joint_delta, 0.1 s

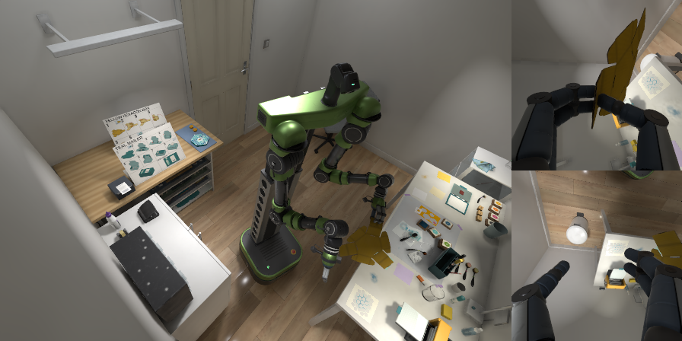R joints -11 5 132 -33 -105 -121, 497 -186 1212, 25 15 -96, -50 87 1, 80, tips 0 -49 146, 12 48 147, -12 48 147. L joints 27 -13 136 32 -109 -58, 447 203 1212, 67 -68 -31, -22 21 -95, 0, tips 0 8 129, 12 -7 130, -12 -7 130. Torso joints 829. Base. Camera 580 -740 2278, -52 40 -76, 51 85 10

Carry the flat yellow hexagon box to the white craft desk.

R501499502501500500501t500500500i500501500m500501500 L499499501500500501500t500497499i500504497m500504497 B509514539
